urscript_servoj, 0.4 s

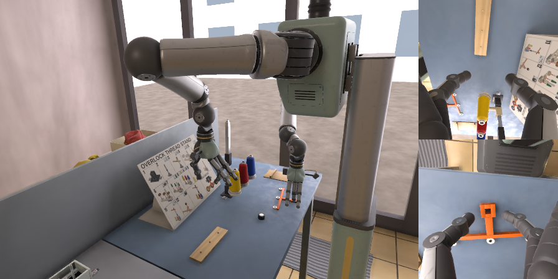R joints 44 41 -125 119 -35 -58 48, 133 -176 32, 0 0 -100, -16 99 0, 42, tips 0 -31 145, 23 101 131, 0 29 147, -23 103 129. L joints 96 43 -122 131 -66 -14 -7, 357 201 247, 0 1 -100, 100 1 0, 54, tips 0 37 145, 23 -102 129, 0 -35 147, -23 -103 129. Torso joints 931. Base. Camera -131 943 701, 51 -80 -33, -85 -52 -5
servoj([0.7701, 0.7165, -2.1755, 2.0703, -0.6135, -1.0184, 0.8421]) # right
rq_move(170) # right
set_thumb([0.000, -0.031, 0.145]) # right
set_index([0.023, 0.101, 0.131]) # right
set_middle([0.000, 0.029, 0.147]) # right
set_ring([-0.023, 0.103, 0.129]) # right
servoj([1.6724, 0.7549, -2.1287, 2.2796, -1.1473, -0.2501, -0.1144]) # left
rq_move(146) # left
set_thumb([0.000, 0.037, 0.145]) # left
set_index([0.023, -0.102, 0.129]) # left
set_middle([0.000, -0.035, 0.147]) # left
set_ring([-0.023, -0.103, 0.129]) # left
set_torso([0.931])
set_base([0.000, 0.000, 0.0000])

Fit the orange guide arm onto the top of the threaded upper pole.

servoj([0.7632, 0.7011, -2.1981, 2.0252, -0.5485, -0.9974, 0.7964]) # right
rq_move(171) # right
set_thumb([0.000, -0.030, 0.145]) # right
set_index([0.023, 0.103, 0.129]) # right
set_middle([0.000, 0.028, 0.147]) # right
set_ring([-0.023, 0.102, 0.129]) # right
servoj([1.6737, 0.7552, -2.1281, 2.2809, -1.1482, -0.2491, -0.1133]) # left
rq_move(145) # left
set_index([0.023, -0.103, 0.130]) # left
